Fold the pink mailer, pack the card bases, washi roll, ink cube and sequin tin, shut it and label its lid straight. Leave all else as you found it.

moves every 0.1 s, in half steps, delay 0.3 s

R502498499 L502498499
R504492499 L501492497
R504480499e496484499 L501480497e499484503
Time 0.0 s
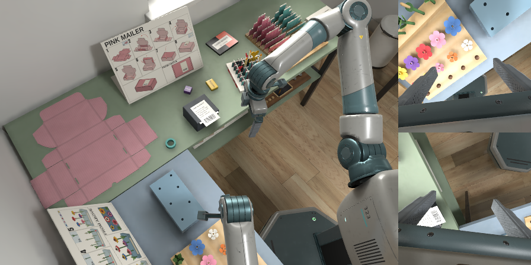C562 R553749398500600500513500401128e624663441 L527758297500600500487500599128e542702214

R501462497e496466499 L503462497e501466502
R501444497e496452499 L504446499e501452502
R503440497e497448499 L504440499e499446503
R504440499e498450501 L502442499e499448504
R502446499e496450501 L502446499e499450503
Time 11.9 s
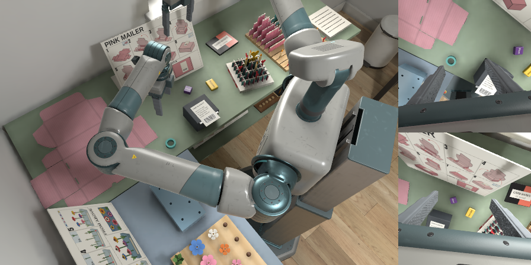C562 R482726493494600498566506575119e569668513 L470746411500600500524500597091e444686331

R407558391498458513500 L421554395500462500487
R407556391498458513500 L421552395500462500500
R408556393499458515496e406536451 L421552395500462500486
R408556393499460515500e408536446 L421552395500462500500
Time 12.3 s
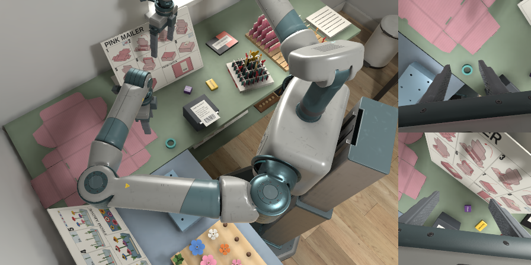C562 R466736474488599494545511589113e554672508 L456755393500600500500500600063e440693309

R408556393502460516500e405538439 L419552395498462501486
R406556394502460516500e408540433 L419552395499462503500
R406556394502460516500 L420552397499462503487
R407558396502460518500 L422552396501462502500
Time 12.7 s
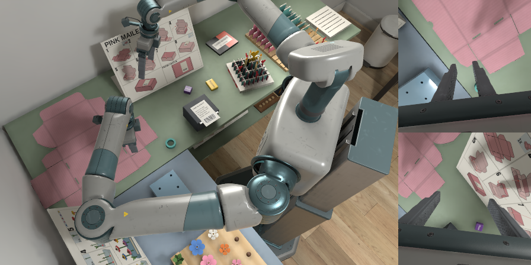C562 R450747456483598489520514597109e538678500 L442765375501600501477500597036e441699289

R407556396504460518500 L425552399500464500492e522516432
R407556396504460518500 L434544411500468500500
R407556396505460519500 L447534430501476502500
R407556396505460519500 L469520456499484503500
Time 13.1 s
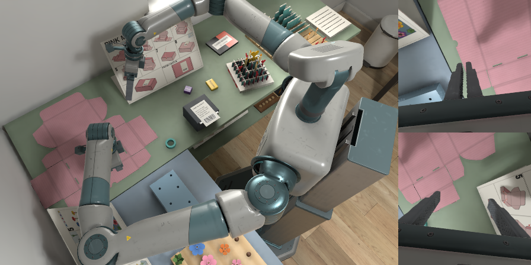C562 R433757437478596485494514599109e522685488 L428774357500600500455500590008e445703273

R409556397505460519500
R409556397505460519500 L499500496
R411554400503462520500
R421546412504466518500
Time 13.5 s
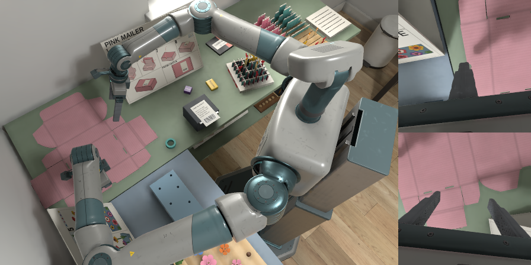C562 R416767418472594482469509595109e509693472 L417781343500600501442500581000e449704264

R438536429504474516500
R463522456502484510500
R483508483
hold
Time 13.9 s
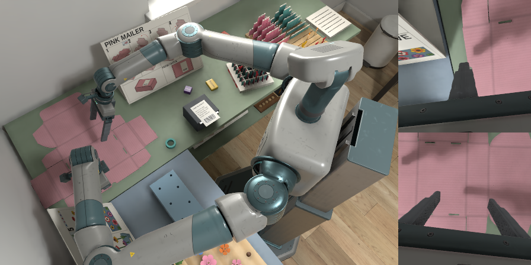C562 R401777400468592477447503585109e499703452 L417782342500600500441500580000e449704264

R501496504501500502500
hold
hold
hold
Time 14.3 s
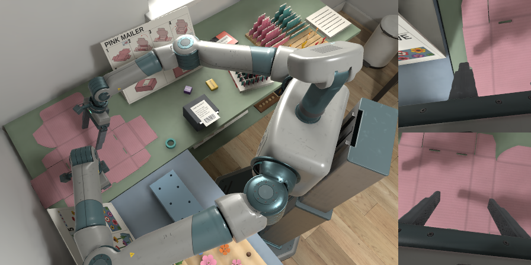C562 R396780394466591475441501581109e496706444 L417782343500600500441500580000e449704264

R503498503
R505496507 L505496502
hold
hold
L503496501
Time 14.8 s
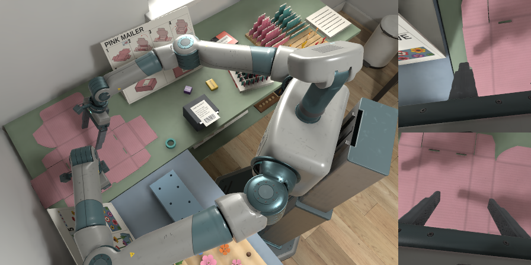C562 R395780395466591475441500581109e496706444 L417782343500600500441500580000e449704264

R504498501
hold
R504504499 L502502499
R503530490500498500500 L502520495
R501556485 L503542490
R500572483 L504554488500498500500
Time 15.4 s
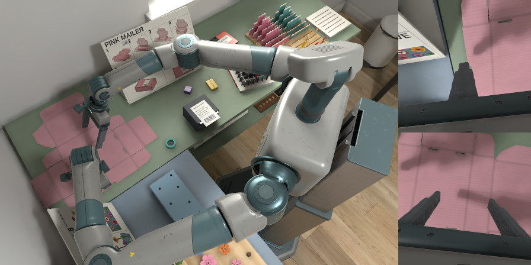C562 R396780395466591475441500581109e497706445 L417782343500600500441500580000e449704264

R501568485501498502500 L502552489
R504554492 L504534492
R503538497
R504524501
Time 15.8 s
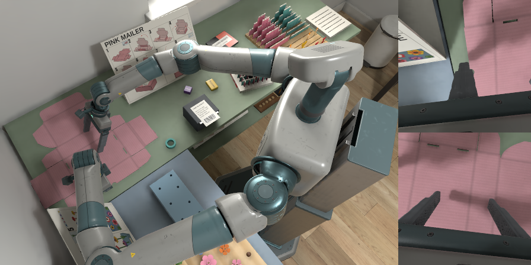C562 R395788393467591475440500580109e496711441 L417788341500600500440500580000e449707264

hold
R504524501
hold
hold
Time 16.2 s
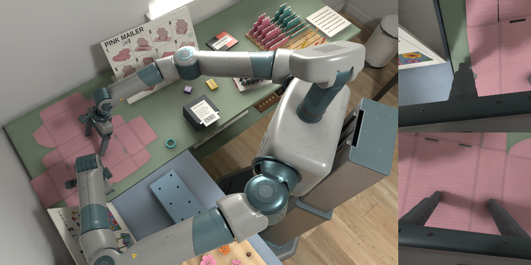C562 R395794392466590474440500580109e496715438 L418792340500600500440500580000e450709263

hold
hold
L499498503
hold
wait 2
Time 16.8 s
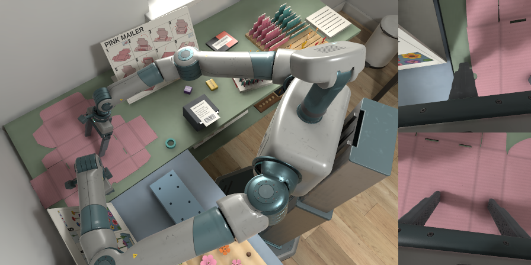C562 R395794392466590474440500580109e496715438 L417792340500600500440500580000e450709263

L498504501
L498510501
L499516503
L501516502
L499514503
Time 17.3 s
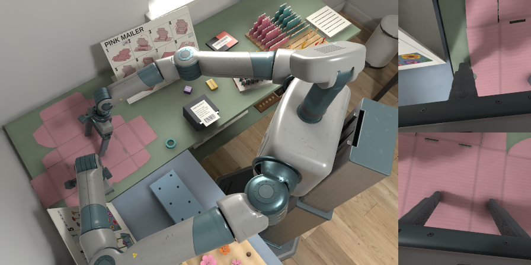C562 R395794392466590474440500580109e496715438 L417792340500600500440500580000e450709264

L498510505
L493506509
L492502513
L490500514
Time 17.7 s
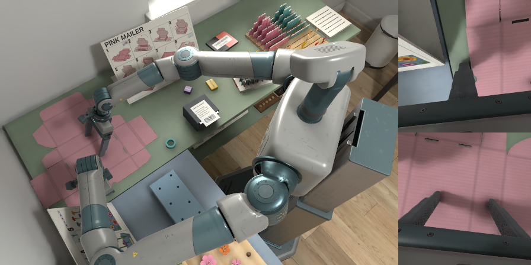C562 R395794392466590474440500580109e496715438 L417795341500600500440500580000e450711264

L491498512
L491494512
L491488512503500501500
L492476513
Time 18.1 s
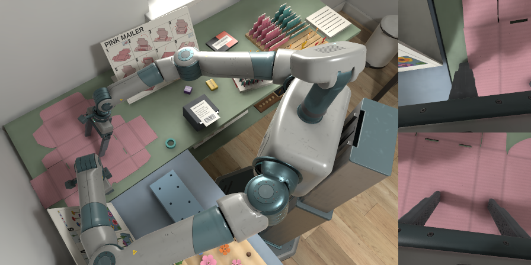C562 R395794392466590474440500580109e496715438 L416796342500600499440501580000e449711266

L491466516
L489456521505500502500
L486452526508500505500
L479448535515500512500
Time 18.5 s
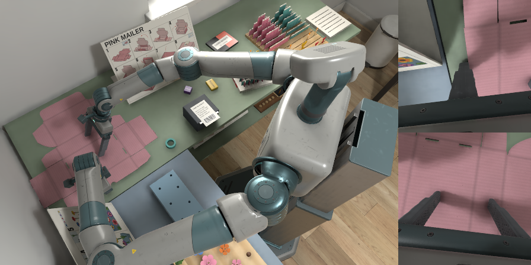C562 R395794392466590474440500580109e496715438 L415794342501600499440502580000e449711267

L473448544523500517500
L466456553529500521500
L462468559532500523500
L459484562534500524500
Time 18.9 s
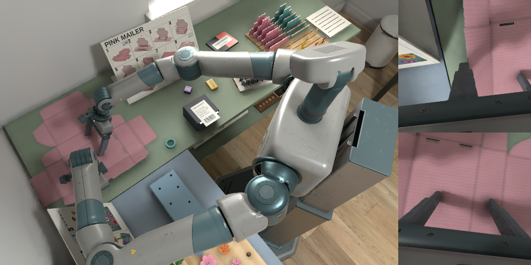C562 R395794393465590475440500580108e496715439 L413786345498600502439497580000e448708267

L459498562531500521500e507514489
L462512559523500515500
L464524553513500508500
L468522546
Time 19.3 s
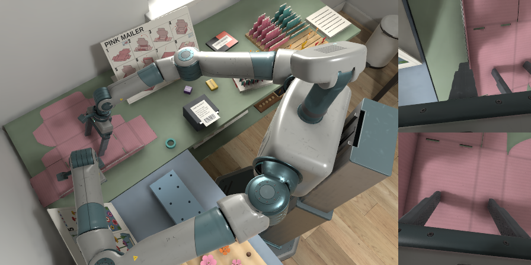C562 R395794393465590474440500580108e496715438 L407779354484597520441475577000e450707263

L475524537
L485520523501500502500
L492514513
L496508506
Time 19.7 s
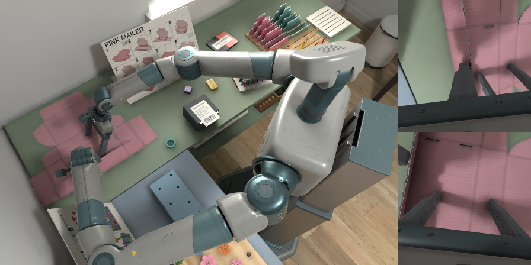C562 R395794393465590474440500580108e496715438 L401782362480594527443466575000e449710266

hold
hold
hold
Le497490503
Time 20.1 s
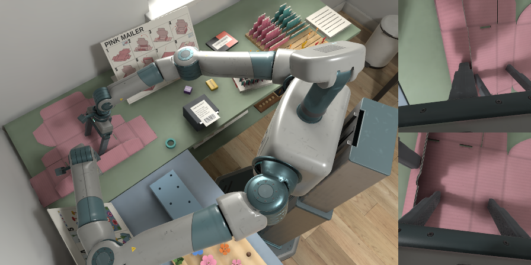C562 R395794393465590474440500580108e496715438 L399784364479594528443465575000e448711269

Le494478506
Le491464510
Le491456510
Le490452512
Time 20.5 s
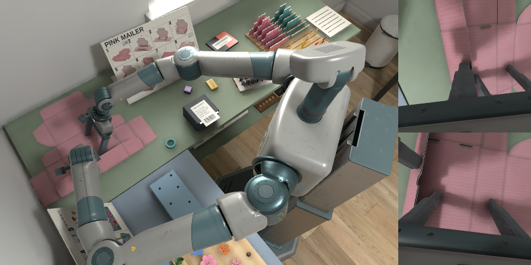C562 R395794393465590474440500580108e496715438 L399784364479594528443465575000e448711269

Le490452514
Le491456516
hold
hold
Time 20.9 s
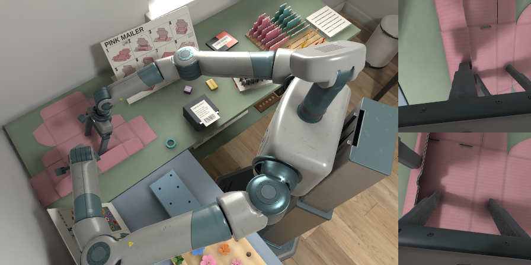C562 R395794393465590474440500580108e496715438 L399784364479594528443465575000e447703270

hold
hold
L516486479
L532472459
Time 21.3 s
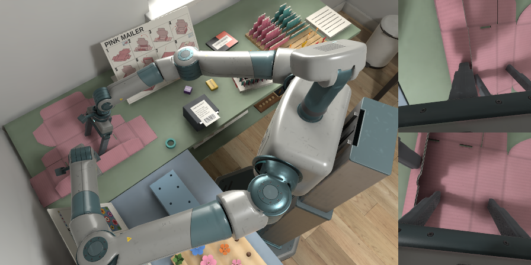C562 R395794393465590474440500580108e496715438 L399784364479594528443465575000e446697271

L545468443503500501500
L548474438506500504500
L547480441508500505500
L542486446508500505540
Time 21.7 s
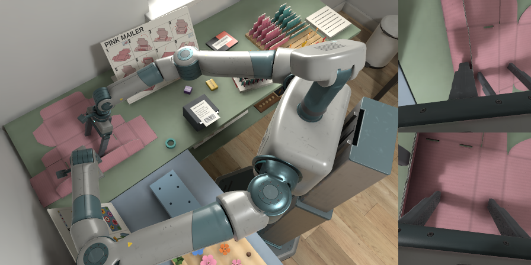C562 R395794393465590474440500580108e496714438 L402782360479594528443465575000e447696267

L516496473506500504500
L486506503
L473528525
R507518495 L476546528e480514539
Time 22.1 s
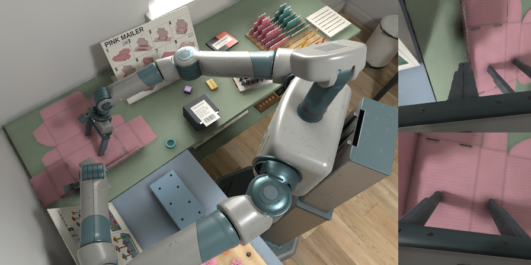C562 R395794393465590474440500580108e496715438 L410778350476592532444460573015e453695252

R505492496 L487540517e487516528
R505466496 Le493506515
R505458496
hold
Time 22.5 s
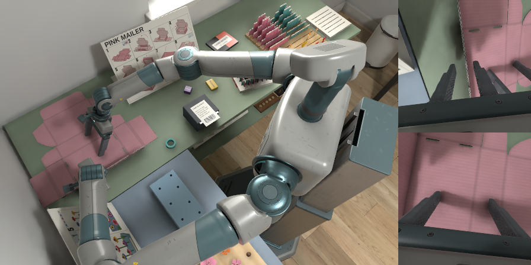C562 R395794393466590475440500580108e496714438 L406784353476591533445459573040e452697255

hold
L503498503500500500460
hold
hold
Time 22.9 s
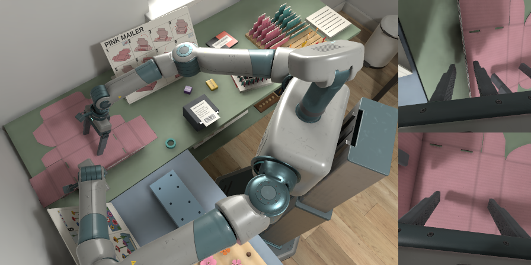C562 R395789392466591475440499580109e496711440 L405785353475591533444459572040e452698255

hold
R506498500 L506500500
R517498505500496500500 L521500505500496500500
R528498511500492500500 L538498512500492500500
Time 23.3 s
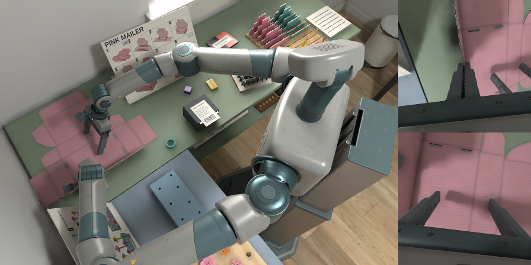C562 R395789392466591475440500580109e496711440 L405785354475591533445459573002e452698256

R538498516500490500500 L554498519499490498500
R545496518500488500500 L562498524499490498500
R547498517500486500500 L565498526499488498500
R549498516499486498500 L564498524500488500500
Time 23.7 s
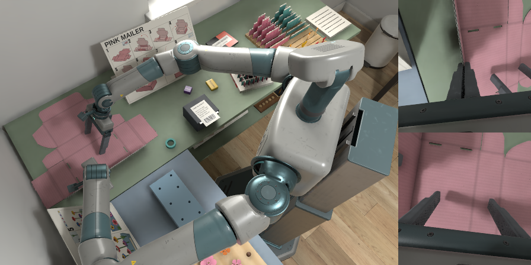C562 R397789393467591474437499578109e497711443 L409785354474591532442459571002e452698256

R548498515497486499500 L564498524500488500500
R549498516497486499500 L564498524500488500500
R549498516500486500500 L566498525500488500500
R549498516500486500500 L566500523502488499500
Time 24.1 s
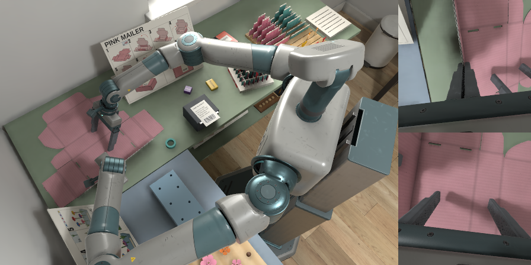C562 R405789396469591472432499573109e500711452 L419785358472591529437459566002e451700258

R548498515500486500500 L564500524502488499500
R548498515499486498500 L564498524499488498500e486510537
R548498515499486498500 L565498526499488498500e484510544
R546498515499486498500 L565498526499488498500
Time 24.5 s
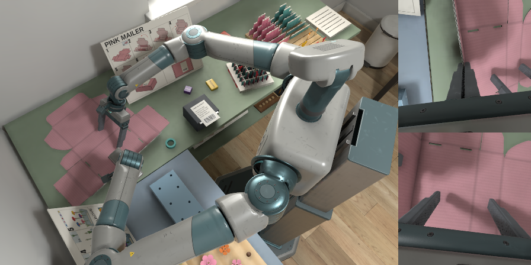C562 R413789399471591469426499567109e504711461 L430785362469591527432459560002e450702261

R546500515500488500500 L562500524500490500500
R540502511500488500500 L554498521500490500500
R529516509 L537498514
R516532503
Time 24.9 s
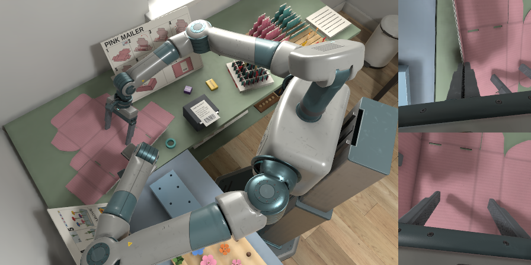C562 R421789401474591467420500560109e508711468 L441785367467591524427459555002e447704268

R507540502
R503536501
R503522501
hold
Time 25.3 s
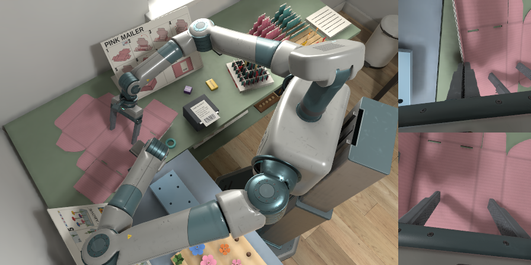C562 R425792402476591466418500557109e511712472 L447785369466591523425459552002e446707274

hold
R503522501 L503498501499500498513
R503526501 L504494501
L512470493
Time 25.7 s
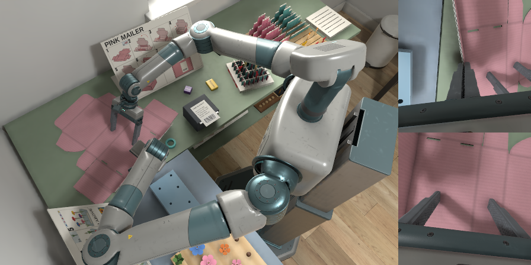C562 R425794402476590465418500557109e511714471 L447785369466591523425459552002e446707274

L518448481
L511448449
L497464416e530466406
L478492393500500500497e547474379
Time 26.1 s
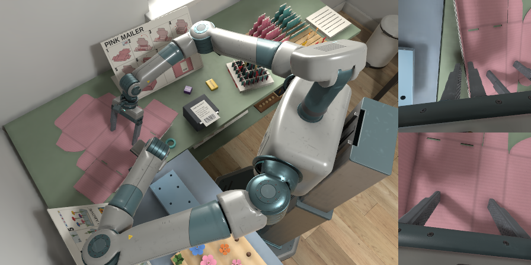C562 R425794402476590465418500557109e511714471 L448782368467591523425459552015e446706274

L464512390503500501500
L448536404503500501495
L439550424501500504487
L433564450501500504500
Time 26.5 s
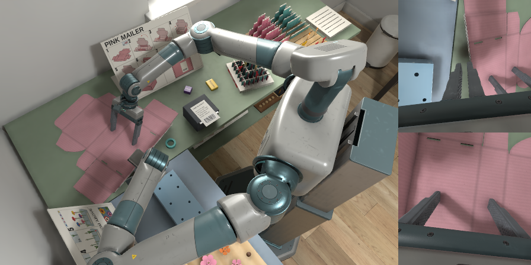C562 R425794402476590465418500557109e511714471 L447777354466591524425459552012e450701260

L439566473501500504500
L440538498
L441500519499502503500e483492523
L443478536494514506500e473482537
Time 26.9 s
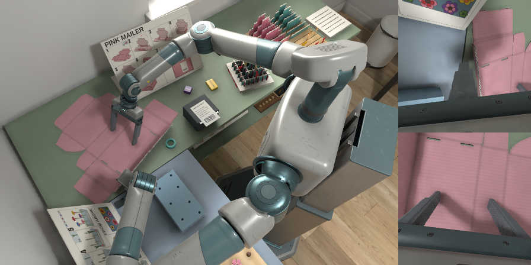C562 R425794402476590465418500557109e511714471 L436786341465590525426457551000e459702244

L445476543489530510500e470476545
L455478551483540512500
L465478557481544513500
L484478567481546513500
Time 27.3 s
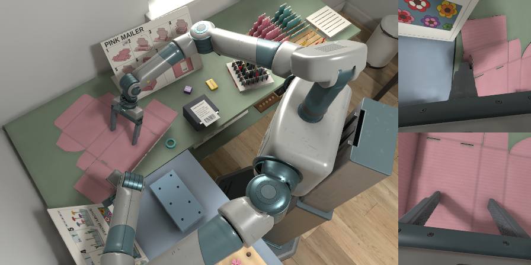C562 R425794402476590465418500557109e511714471 L426788344464590525429456556000e458702246

L504482575481546513500
L528488577481546513500
L550496573481546513500
L562504558481546513500
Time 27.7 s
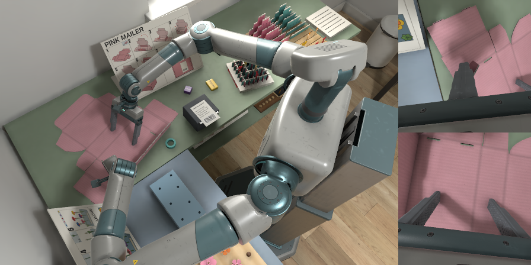C562 R425794402476590465418500557109e511714471 L421784354464590525451459577000e452699256

L564510541483546512500e482496551
L558514524483546512500e488496536
L551516511483546512500e491494529
L537516503481546513500
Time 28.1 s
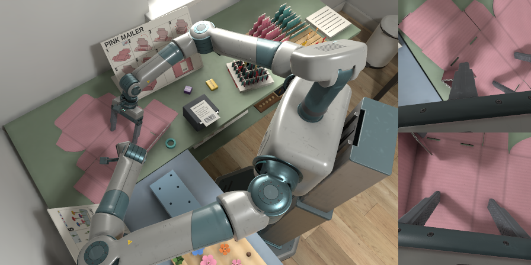C562 R425794402476590465418500557109e511714471 L429784366464590525477466591000e447698268

L523506500483544512500
L509478501486532507500
L495448498489520500500
L467432484486522490500
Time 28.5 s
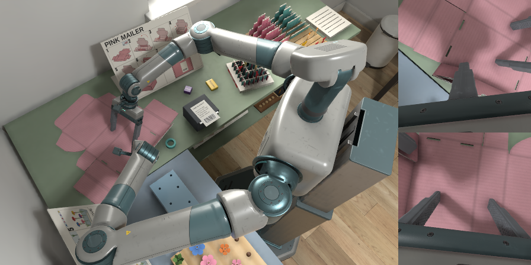C562 R425794402476590465418500557109e511714471 L437786368464590525507475597000e445697273

L441436466478530480500e510410480
L422452454471540472500e509406495
L413466449468542469500e503428514
L407478444468544471500
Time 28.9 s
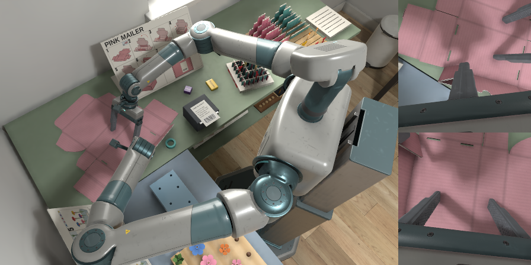C562 R425794402476590465418500557109e511714471 L435778366468592523522484596000e445689273

L401488434471542472500
L399504422475536477500
L400518413481526483500
L404534411488514491500
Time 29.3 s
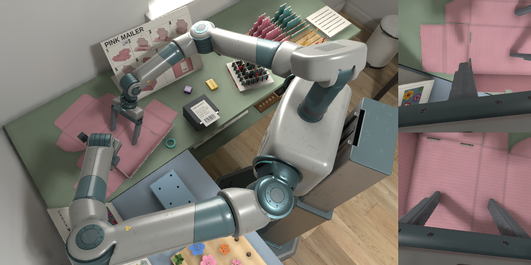C562 R425794402476590465418500557109e511714471 L419773357489599510544496590000e446676273

L408548410494506496500
L424560425e499540496
L450570450
L474560475
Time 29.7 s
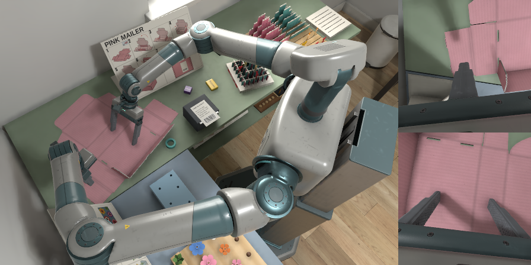C562 R425794402476590465418500557109e511714471 L402776342500600501556499583000e445680274

L490538491
L497514499
hold
hold
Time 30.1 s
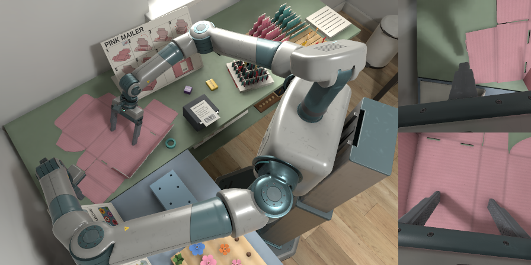C562 R425794402476590465418500557109e511714471 L393787333501600501557499582000e445687274

hold
L500518500
L500534500
L500540500
L501534502
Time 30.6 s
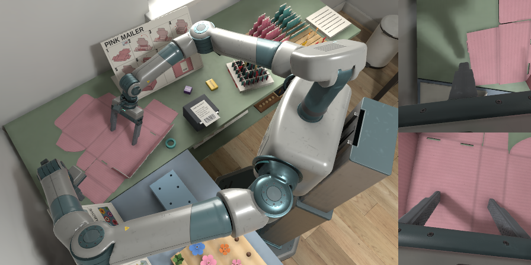C562 R425794402476590465418500557109e511714471 L393788333500600500557499582000e445688274

L501522504
L504514505
L505508509
L509502514
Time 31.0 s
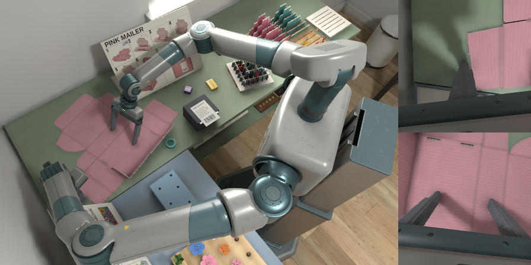C562 R425794402476590465418500557109e511714471 L393794333501600500557499582000e444691275

L509500514
L509500514
L509494514
L509488514
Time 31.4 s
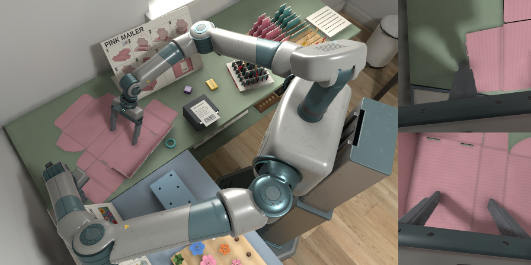C562 R425794402476590465418500557109e511714471 L394796334500600500557500582000e444692276

L509478514
L510470516
L515460522
L518454527e498472507
